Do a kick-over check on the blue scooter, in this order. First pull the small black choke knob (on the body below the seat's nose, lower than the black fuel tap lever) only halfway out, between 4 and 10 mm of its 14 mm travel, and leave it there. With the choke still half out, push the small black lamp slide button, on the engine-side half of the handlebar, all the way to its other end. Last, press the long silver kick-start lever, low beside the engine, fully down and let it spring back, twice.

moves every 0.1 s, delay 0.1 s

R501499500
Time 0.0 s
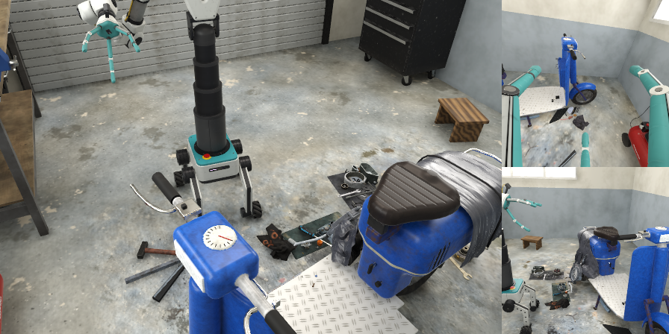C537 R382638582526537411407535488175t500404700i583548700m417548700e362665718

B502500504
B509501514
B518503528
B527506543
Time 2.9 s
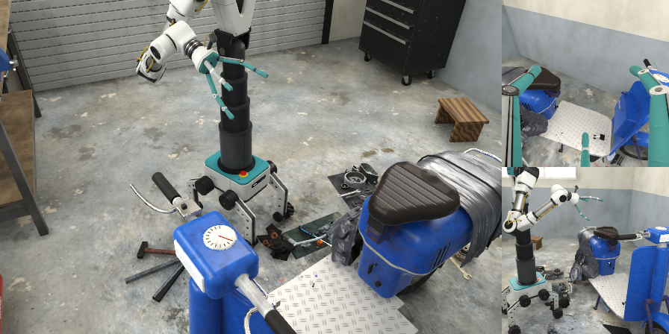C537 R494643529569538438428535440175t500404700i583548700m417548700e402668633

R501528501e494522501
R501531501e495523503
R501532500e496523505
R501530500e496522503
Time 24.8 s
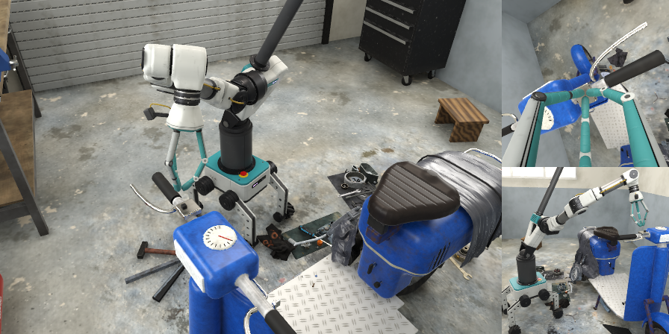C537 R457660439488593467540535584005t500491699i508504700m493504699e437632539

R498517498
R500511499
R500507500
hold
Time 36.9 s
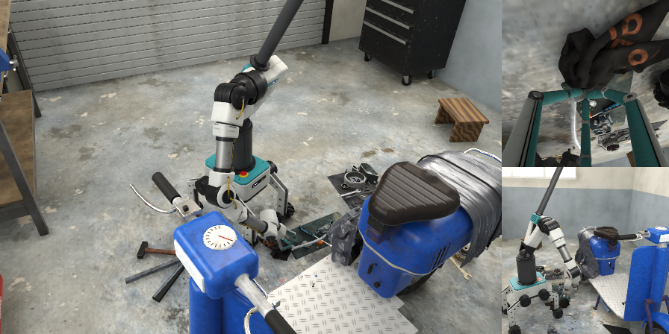C537 R550898605540588525524463590009t500487699i505505695m488507700e470767556

Ri515506508
R503499501499500501500i517506509
R502492497498500503500i518507509
R502480491496500506500i519507509
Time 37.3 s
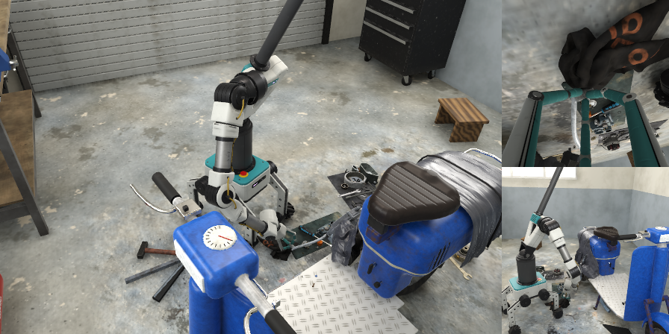C537 R551898605540588525524463590010t500487699i506505697m489507699e470767556

R500467484493500509500i518507506
R501455478491500511500e486488486
R503448476491500512500i513507503e493485481
R503451480492500510500i510506503e499486480
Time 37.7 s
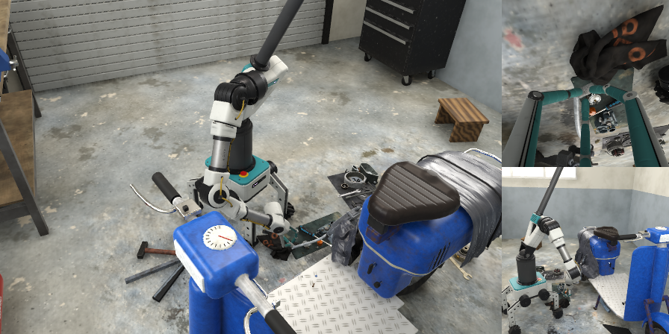C537 R551887599531593519527472592016t500487699i516507702m489506699e464765555

R501459486494500508500i507505502e500488484
R499472492i504504501
Ri496499498
Ri490496496
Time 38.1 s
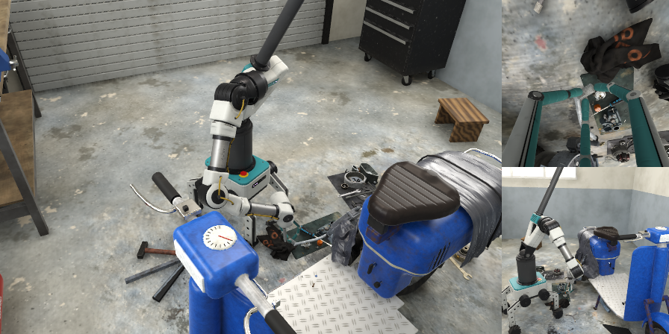C537 R550874594523596513529480594021t500487699i522512703m489506699e464760549

Ri490495496
hold
hold
R500502501
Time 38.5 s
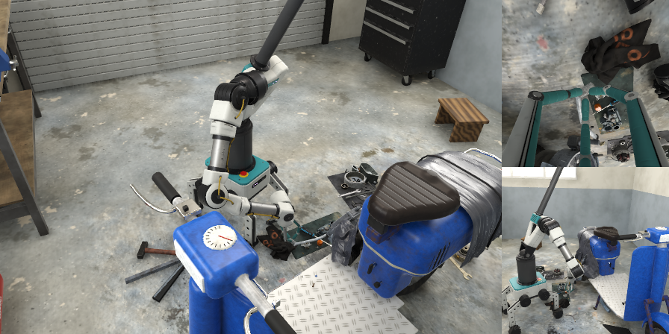C537 R550874593523596513529481594014t500487699i512507699m489506699e464760548

R501507502
R501513504501500499500
R500517505501500498500
R498521508502500496500
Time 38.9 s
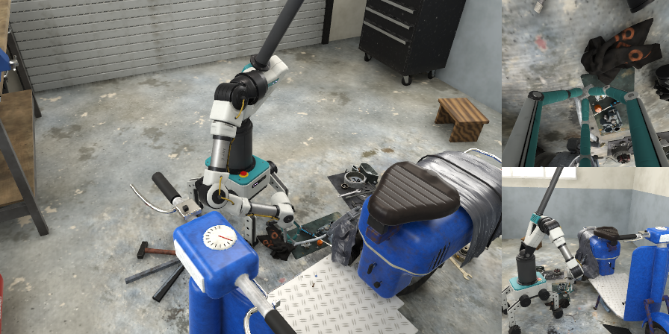C537 R551877594523596513529480594014t500487699i512507699m489506699e464761549

R497526510503501495500
R496531513505501493500
R497533515505500492500e504509511
R499534516505500491500i501502502
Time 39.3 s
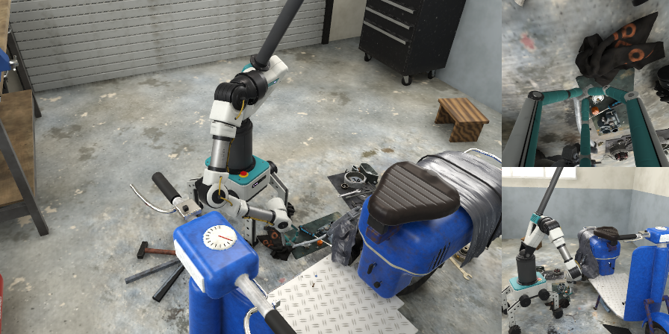C537 R550885598529594517529474592013t500487699i511506698m489506699e464763553

R500533517505500492500
R501529516505500493500
R502524514504500494500
R503518510503500495500i503503503
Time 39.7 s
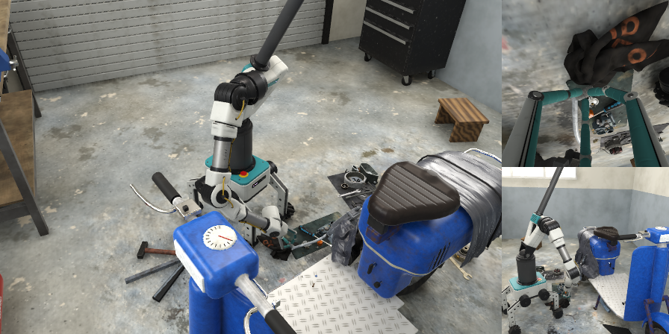C537 R550895603537590523526466591012t500487699i510505698m489506699e466766556

R503513508
hold
Ri506504505
hold
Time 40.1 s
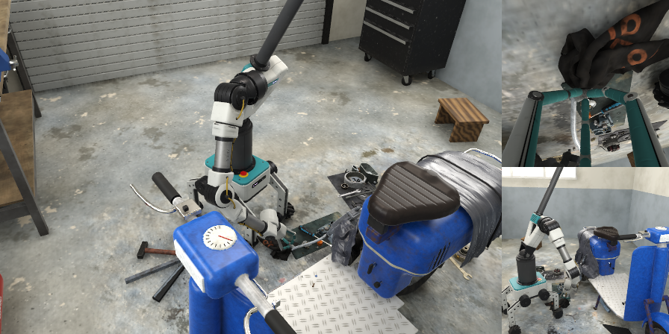C537 R550898605540588525525463590011t500487699i507505696m489506699e469768557

R504504502i509504506
Ri510505506
Ri511505507
R503500500i512505507
R503493497498500502500i512506508
R502482491495500505500i513506507
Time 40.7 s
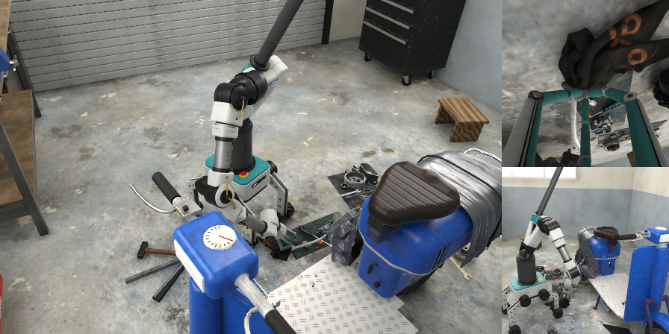C537 R550897605540588525524463590012t500487699i509506698m489506699e469767557

R501467484493500508500i511505505e484492493
R501455478491501510500i510506504e486488486
R503449477491501512500e494486481
R503452481492501510500i507506502e499488483
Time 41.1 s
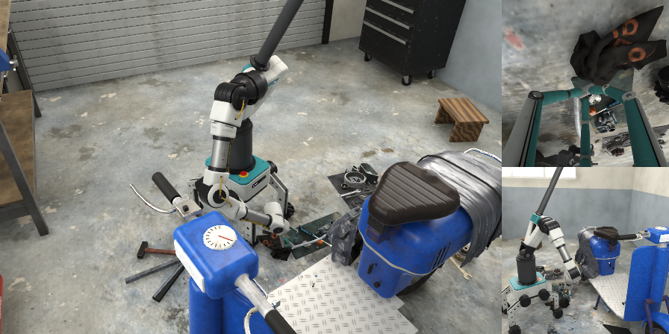C537 R550885598530594518528474592015t500487699i514506702m489506699e463764553

R502460487494500508500
R500472492i505505501
Ri504504500
Ri497499498
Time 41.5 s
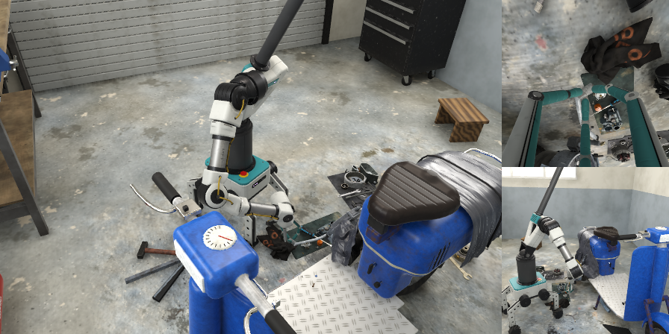C537 R551874594523596513530480593020t500487699i519512703m489506699e463761549

R499497500i493496497
Ri494496497
hold
Rt500496500i501500499m497502500
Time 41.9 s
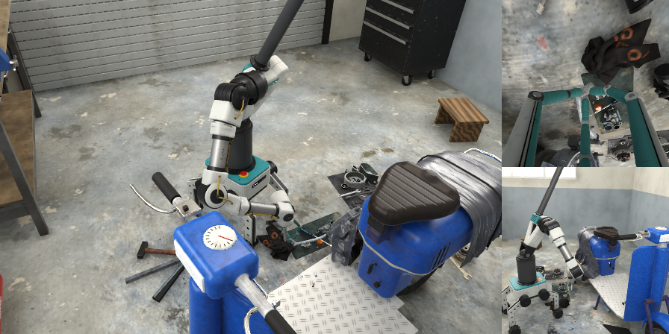C537 R550874593523596513530481593015t500487699i513508700m489506699e463761549

R498493500t500491500i507504500m492505500
R497486499t500486500i511506500m488507500
R494472497t500484500i514508500m486508500
R490459495t500484500i515508500m486508500
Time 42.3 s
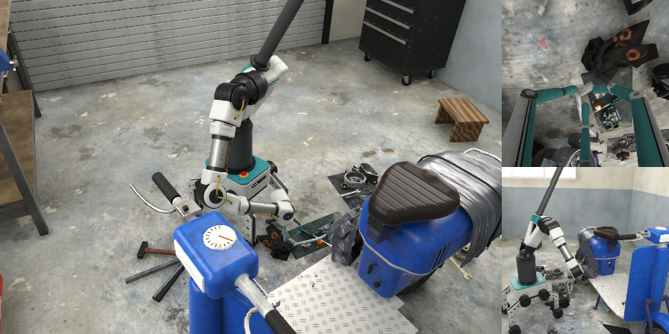C537 R549870593523596513530481594043t500471699i523514699m476514699e461759548

R487446494t500484500i515509500m485508500e481475479
R485438493t500484500i515509500m485509500e480471476
R486438492t500484500i515509500m485509500e482470476
R487444493t500489500i511506500m489506500e484473480
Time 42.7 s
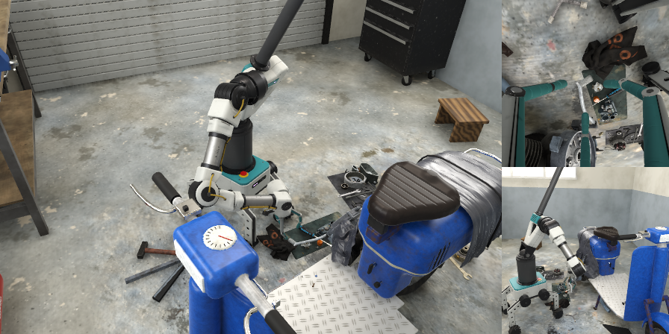C537 R545851591523596513530481594088t500449700i543525699m457525699e454750541

R490457495t500494500e489479485
R493470497i502501500m498501500
R496484499
hold
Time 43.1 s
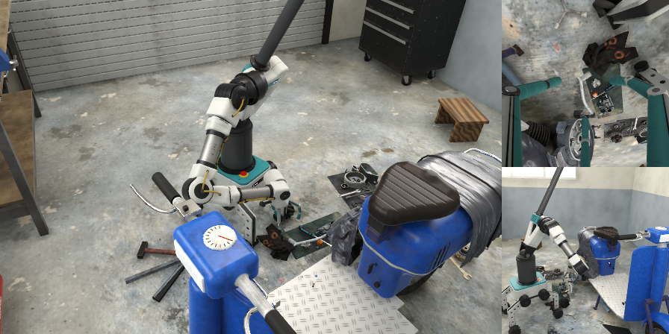C537 R542839589523596513530481594100t500444700i549528699m451528699e451744536

hold
hold
hold
hold
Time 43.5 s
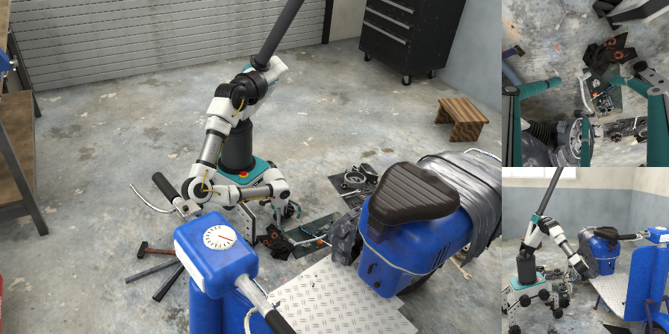C537 R542838589523596513530481594100t500444700i549528699m451528699e451744536

R500499501
hold
hold
hold
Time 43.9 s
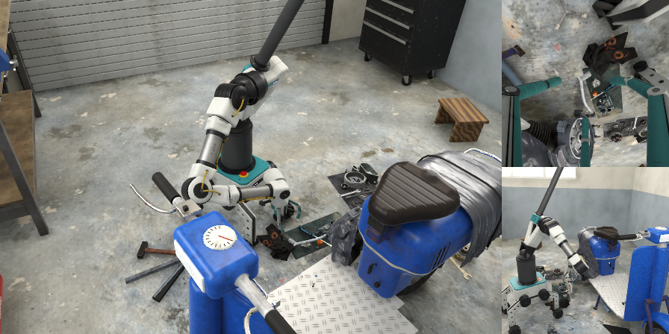C537 R542838589523596513530481594100t500444700i549528699m451528699e451744536

done
